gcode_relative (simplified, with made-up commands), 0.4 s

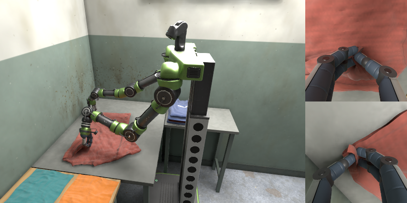R 805 -347 847, 7 0 -100, -91 41 -6, 0, tips 0 -9 146, 12 8 148, -12 9 148. L 623 148 880, 0 0 -100, 9 100 0, 0, tips 0 5 146, 12 -5 148, -12 -5 147. Base. Camera 65 1120 1760, 10 -88 -46, -99 -12 2

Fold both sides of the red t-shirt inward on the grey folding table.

T1 G91 G1 X-9.1 Y0.0 Z15.4 A-0.1 B0.6 C0.0 S0.0
